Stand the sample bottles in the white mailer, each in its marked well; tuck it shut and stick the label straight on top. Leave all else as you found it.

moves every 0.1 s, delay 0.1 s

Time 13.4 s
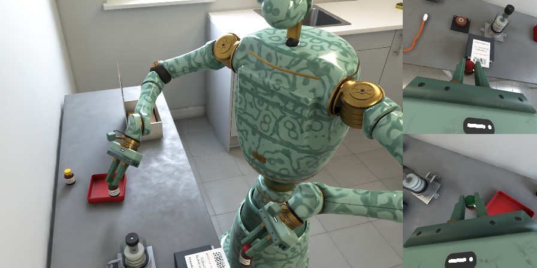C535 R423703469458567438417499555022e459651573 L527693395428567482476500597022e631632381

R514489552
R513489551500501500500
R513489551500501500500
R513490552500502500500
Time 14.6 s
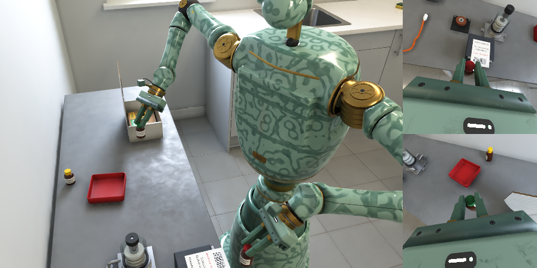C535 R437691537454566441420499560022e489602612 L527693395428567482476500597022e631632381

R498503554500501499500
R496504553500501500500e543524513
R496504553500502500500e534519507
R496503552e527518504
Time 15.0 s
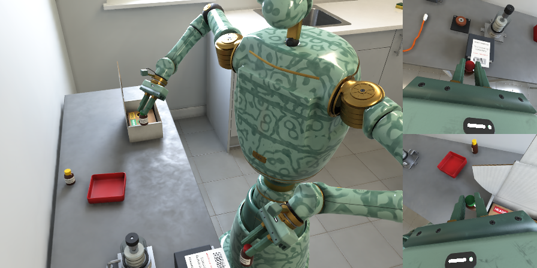C535 R436692558454567441421500562022e512612621 L527693395428567482476500597022e631632381

R495503552500501500500
R495503553500501500500
R495503552500502500500
R495503550
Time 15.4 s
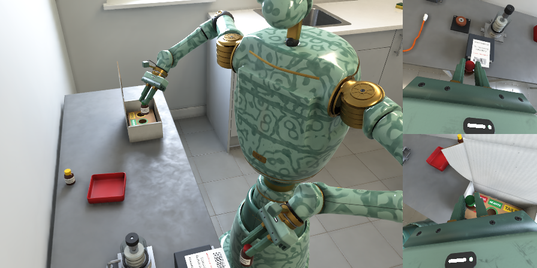C535 R434694584453567442423500563022e522620622 L527693395428567482476500597022e631632381

R496502541501501500500 L500500500
R497501530501501500500
R498501516
hold
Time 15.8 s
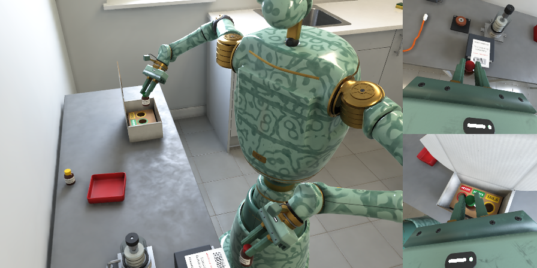C535 R432695603452567443424500565022e521623622 L527693395428567482476500597022e631632381

hold
hold
R495502490500500500507
R489507482501500499500
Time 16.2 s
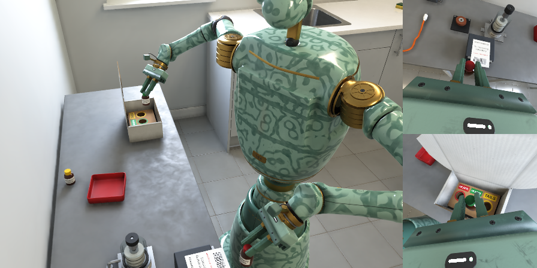C535 R432696604452567444424500565022e521624622 L527693395428567482476500597022e631632381

R489517481
R492525486501500499500
R495527492
R498527496
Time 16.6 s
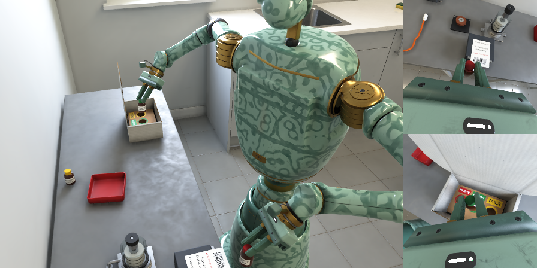C535 R428703596453568444424500565022e515627621 L527693395428567482476500597022e631632381

R500523498
R500518500
R500515500
R500514500
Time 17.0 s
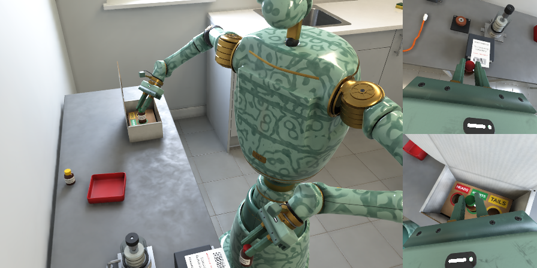C535 R427713595453568444424500565022e512634620 L527693395428567482476500597022e631632381

R501513500500500500507
R501511500
R501507500
hold
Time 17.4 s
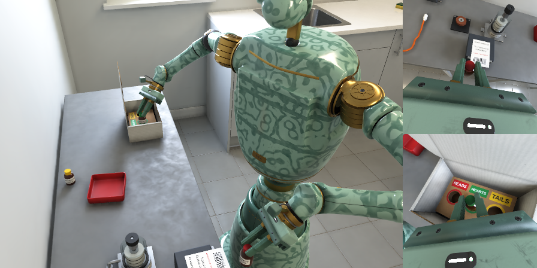C535 R427719595453568444424500565022e511638619 L527693395428567482476500597022e631632381

hold
R500499501
hold
hold
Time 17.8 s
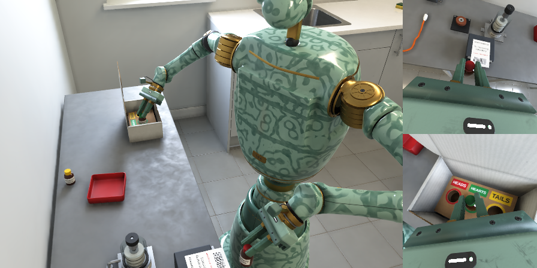C535 R427720595453568444424500565022e511639619 L527693395428567482476500597022e631632381

hold
R500500500500500500523
hold
hold
hold
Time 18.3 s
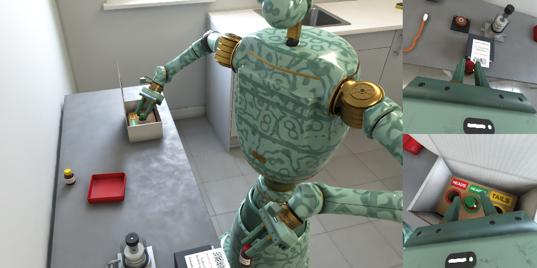C535 R427720595453568444424500565045e510639619 L527693395428567482476500597022e631632381

R501493500
R502482502
R504471504
R506462506
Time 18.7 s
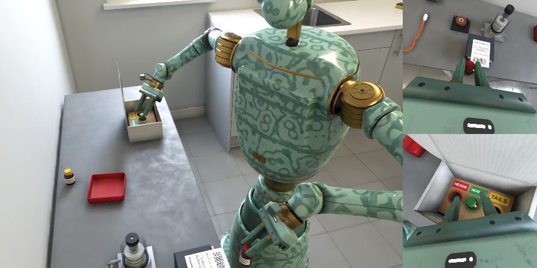C535 R427716596453568444424500565045e512636620 L527693395428567482476500597022e631632381

R510461497500501500500
R513469478500502500500
R514479462499503501500
R515487454499504501500
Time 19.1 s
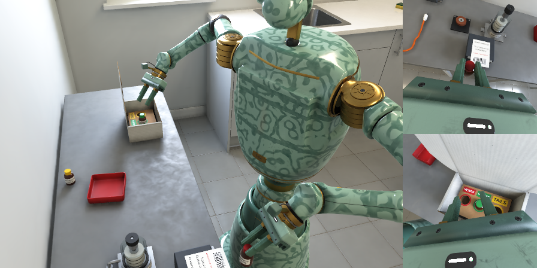C535 R432700591451569446425500567045e518623622 L527693395428567482476500597022e631632381

R515492452499504500500
R514493451499503500500
R513493451500503500500
R513492452500503501500
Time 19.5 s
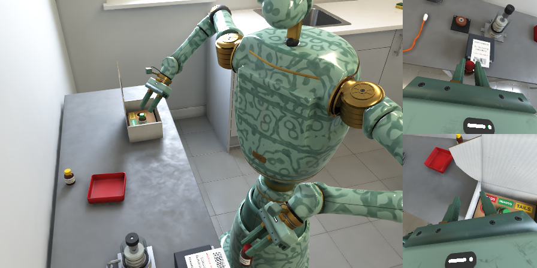C535 R439696569448568448429500571045e518613622 L527693395428567482476500597022e631632381

R513492452500503501500
R512493451500504500500
R507494451499504500500
R500495452499504501500
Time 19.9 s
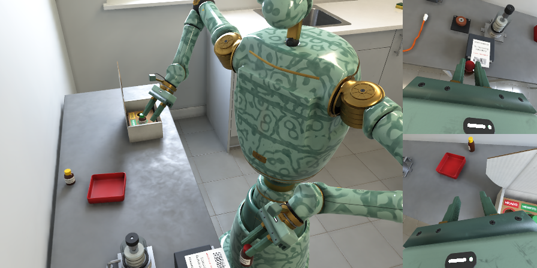C535 R444693547445568451434500575045e500601617 L527693395428567482476500597022e631632381

R489496453500504501500
R477498458501505500500
R466499465500505500500
R458500473499504501500
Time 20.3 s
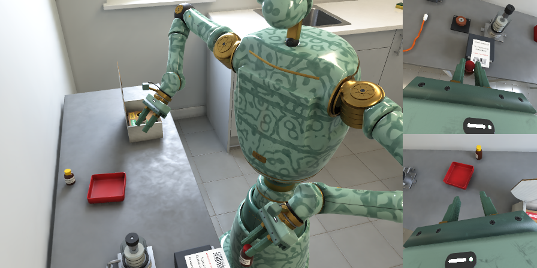C535 R438692527442568455439500579045e482608609 L527693395428567482476500597022e631632381

R453502479500504501500
R452503482500504500500
R451505483500504500500
R450508485500504501500
